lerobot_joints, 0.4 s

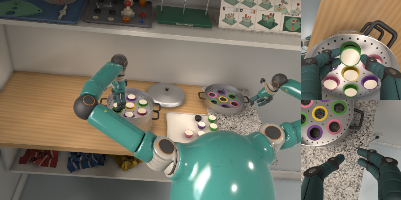R joints 130 120 -99 121 -89 68 -60, 463 -441 111, 41 -2 -91, 0 -100 2, 26, tips 0 -22 146, 12 21 147, -12 21 147. L joints 128 86 -87 98 -70 95 49, 508 314 154, 0 0 -100, 99 17 0, 37, tips 0 27 145, 12 -27 146, -12 -27 147. Torso joints 389. Base. Camera -638 556 1097, 75 -26 -61, -26 -96 10
{"right_j1.pos": 129.6, "right_j2.pos": 119.6, "right_j3.pos": -98.8, "right_j4.pos": 121.4, "right_j5.pos": -88.6, "right_j6.pos": 68.3, "right_j7.pos": -60.0, "right_grip.pos": 21, "right_thumb_x.pos": 0.0, "right_thumb_y.pos": -21.9, "right_thumb_z.pos": 145.9, "right_index_x.pos": 11.5, "right_index_y.pos": 21.1, "right_index_z.pos": 146.7, "right_middle_x.pos": -11.5, "right_middle_y.pos": 21.2, "right_middle_z.pos": 146.8, "left_j1.pos": 128.5, "left_j2.pos": 85.6, "left_j3.pos": -87.3, "left_j4.pos": 97.5, "left_j5.pos": -70.4, "left_j6.pos": 94.9, "left_j7.pos": 49.5, "left_grip.pos": 30, "left_thumb_x.pos": 0.0, "left_thumb_y.pos": 27.4, "left_thumb_z.pos": 145.3, "left_index_x.pos": 11.5, "left_index_y.pos": -26.9, "left_index_z.pos": 146.3, "left_middle_x.pos": -11.5, "left_middle_y.pos": -27.1, "left_middle_z.pos": 146.5, "t1.pos": 389.0, "forward.pos": 0.0, "left.pos": 0.0, "turn_left.pos": 0.0}

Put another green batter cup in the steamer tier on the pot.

{"right_j1.pos": 129.6, "right_j2.pos": 119.7, "right_j3.pos": -98.8, "right_j4.pos": 121.4, "right_j5.pos": -88.6, "right_j6.pos": 68.3, "right_j7.pos": -60.1, "right_grip.pos": 21, "right_thumb_x.pos": 0.0, "right_thumb_y.pos": -22.0, "right_thumb_z.pos": 145.9, "right_index_x.pos": 11.5, "right_index_y.pos": 21.2, "right_index_z.pos": 146.7, "right_middle_x.pos": -11.5, "right_middle_y.pos": 21.3, "right_middle_z.pos": 146.8, "left_j1.pos": 126.5, "left_j2.pos": 85.9, "left_j3.pos": -87.6, "left_j4.pos": 99.0, "left_j5.pos": -71.4, "left_j6.pos": 92.5, "left_j7.pos": 50.0, "left_grip.pos": 18, "left_thumb_x.pos": 0.0, "left_thumb_y.pos": 21.3, "left_thumb_z.pos": 143.4, "left_index_x.pos": 11.5, "left_index_y.pos": -22.4, "left_index_z.pos": 145.3, "left_middle_x.pos": -11.5, "left_middle_y.pos": -22.3, "left_middle_z.pos": 145.6, "t1.pos": 389.0, "forward.pos": 0.0, "left.pos": 0.2, "turn_left.pos": 0.0}
